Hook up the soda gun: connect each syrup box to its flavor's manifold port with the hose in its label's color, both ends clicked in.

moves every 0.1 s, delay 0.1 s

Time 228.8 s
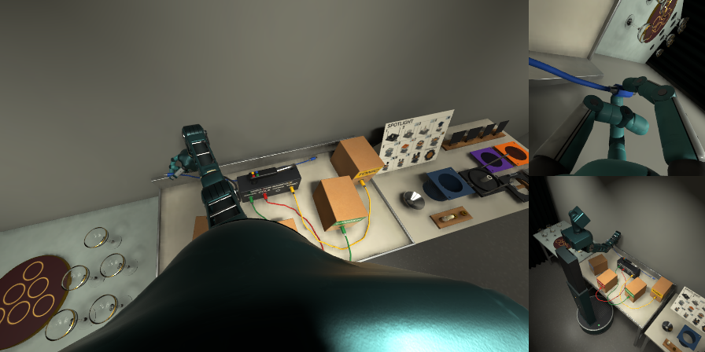C559 R403661351421557477447418481024t500530606i516509654m488507652e469618302

R474455492496502515500
R476454493496501515500
R478452495496501515500
R480451495496501515500
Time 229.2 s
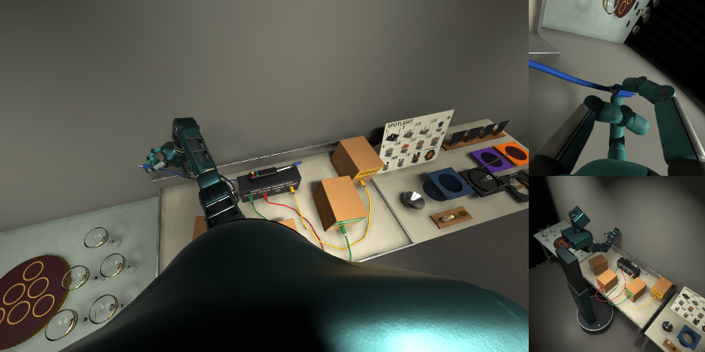C559 R390641347410537476466407487024t500530606i516509654m488507652e467618302

R482451495496501515500
R484451496497501514500
R486450497497501513500
R487448497497502513500
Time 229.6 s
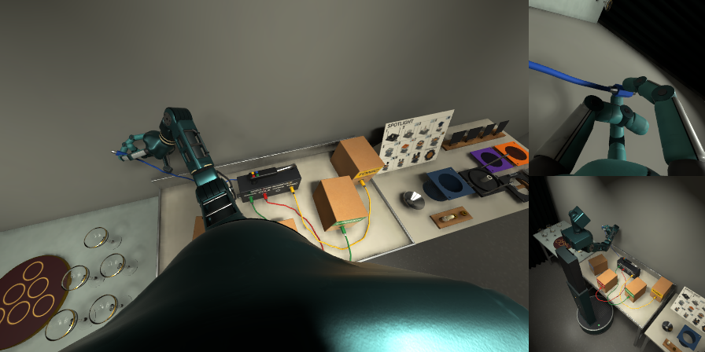C559 R382619345404515477486401492024t500529606i516509654m488507652e465616303

R488448496497502513500
R489448497498502513500
R491448497498503512500
R493448497498503511500
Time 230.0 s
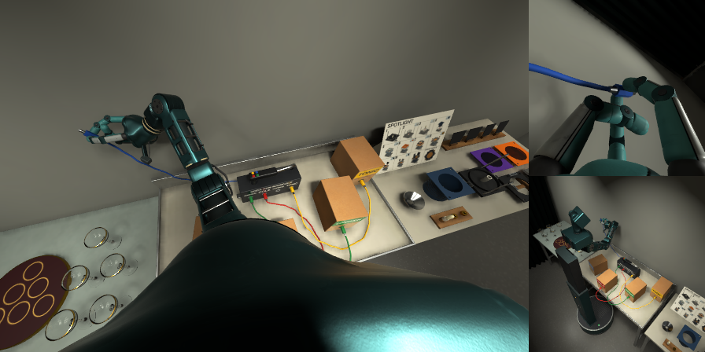C559 R377596344402496480505400496024t500530606i516509654m488507652e463612305

R494447497498504510500
R494447496499505510500
R495447495499505510500
R497447495499506509500
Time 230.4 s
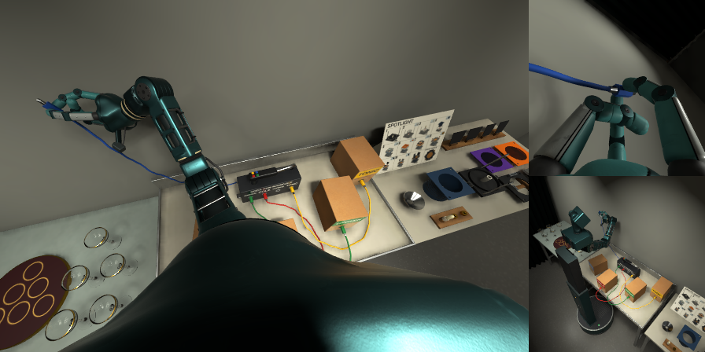C559 R374572342403480486520402498024t500529606i516509654m488507652e460608306

R499446496500508509500
R502447496500509509500
R510450495500511509500
R520454496500514509500
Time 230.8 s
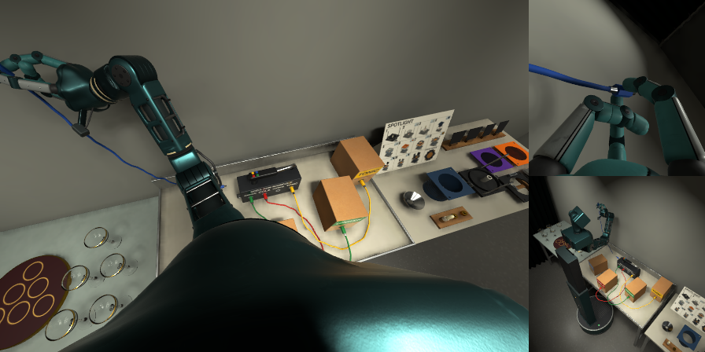C559 R373548341406467497533406496024t500530606i516509654m488507652e456602308

R533464500501515507500
R544475503501514505500
R551484506501512504500
R553490508501511503500
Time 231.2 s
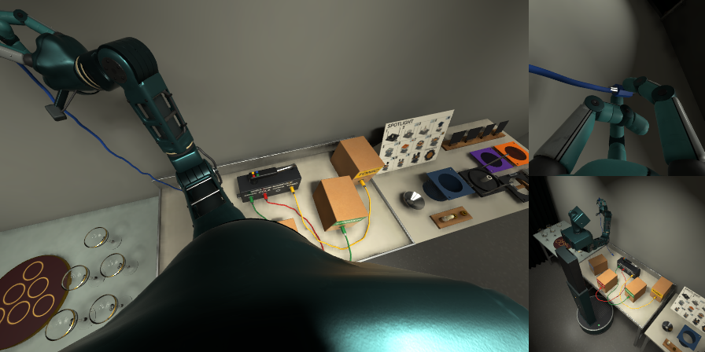C559 R387532341411458516540409487024t500530606i516509654m488507652e458602309

R553494509500510502500
R553498508500509502500
R552502508501508501500
R552504509501508500500
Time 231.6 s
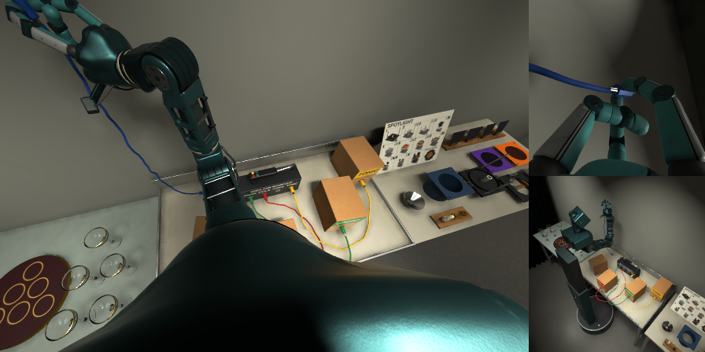C559 R410529345416455530541411480024t500530606i516509654m488507652e470604314

R552507510500506500500
R552510511500505501500
R551511511500505501500
R549512511500504500500
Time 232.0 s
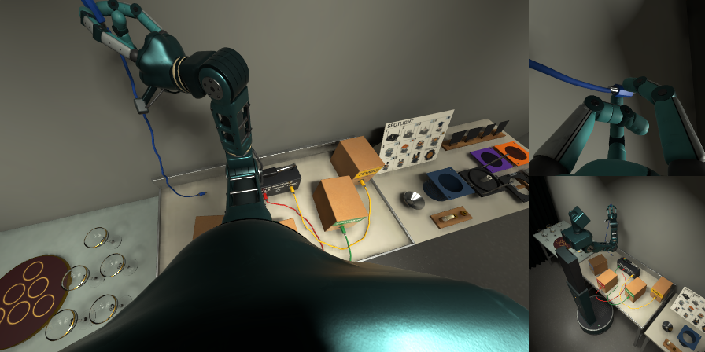C559 R433532349420454538539411475024t500530606i516509654m489507652e487608316

R544512510500503500500
R537512508500502500500
R526509506500502500500
R516506505
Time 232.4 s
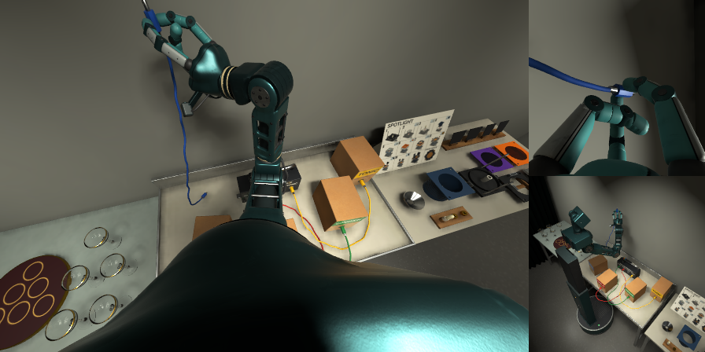C559 R454538354422454542537411473024t500529606i516509654m489507652e505614312

R507503502
hold
hold
R499499500
